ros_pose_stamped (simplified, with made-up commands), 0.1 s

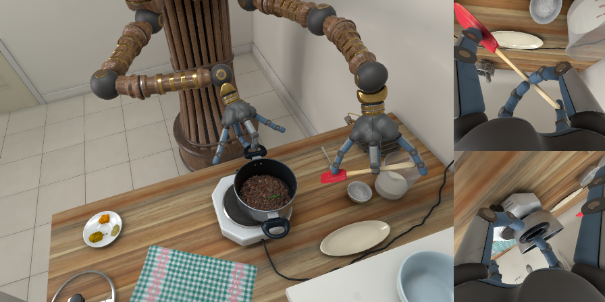R 795 -21 148, 69 14 -71, 69 14 71, 33, tips 0 -26 163, 140 0 162, 0 26 162, -144 0 159. L 1075 273 229, 55 -3 -83, -63 64 -44, 5, tips 0 12 162, 120 -1 175, 0 -12 162, -117 -1 176. Camera 1453 -260 1004, -62 13 -78, 30 95 -8
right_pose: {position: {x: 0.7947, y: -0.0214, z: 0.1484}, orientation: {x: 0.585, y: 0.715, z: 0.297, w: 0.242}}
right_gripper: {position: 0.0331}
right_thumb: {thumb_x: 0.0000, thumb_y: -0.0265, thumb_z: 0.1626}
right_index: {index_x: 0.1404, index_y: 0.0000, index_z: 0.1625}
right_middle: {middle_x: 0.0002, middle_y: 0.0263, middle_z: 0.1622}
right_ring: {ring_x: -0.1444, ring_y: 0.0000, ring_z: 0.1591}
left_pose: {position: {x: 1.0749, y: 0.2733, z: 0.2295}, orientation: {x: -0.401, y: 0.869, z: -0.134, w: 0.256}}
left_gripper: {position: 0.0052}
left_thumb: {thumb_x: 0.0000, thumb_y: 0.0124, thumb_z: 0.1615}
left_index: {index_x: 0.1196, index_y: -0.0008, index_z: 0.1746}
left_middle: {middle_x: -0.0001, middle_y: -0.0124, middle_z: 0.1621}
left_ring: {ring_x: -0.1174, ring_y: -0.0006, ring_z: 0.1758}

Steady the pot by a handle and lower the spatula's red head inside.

right_pose: {position: {x: 0.7946, y: -0.0215, z: 0.1486}, orientation: {x: 0.585, y: 0.715, z: 0.297, w: 0.242}}
right_gripper: {position: 0.0335}
right_thumb: {thumb_x: 0.0000, thumb_y: -0.0264, thumb_z: 0.1628}
right_index: {index_x: 0.1435, index_y: 0.0000, index_z: 0.1594}
right_middle: {middle_x: 0.0002, middle_y: 0.0268, middle_z: 0.1623}
right_ring: {ring_x: -0.1463, ring_y: 0.0000, ring_z: 0.1572}
left_pose: {position: {x: 1.0748, y: 0.2733, z: 0.2296}, orientation: {x: -0.402, y: 0.869, z: -0.134, w: 0.256}}
left_gripper: {position: 0.0000}
left_thumb: {thumb_x: 0.0000, thumb_y: 0.0060, thumb_z: 0.1573}
left_index: {index_x: 0.1156, index_y: -0.0003, index_z: 0.1764}
left_middle: {middle_x: 0.0000, middle_y: -0.0031, middle_z: 0.1541}
left_ring: {ring_x: -0.1155, ring_y: -0.0001, ring_z: 0.1768}
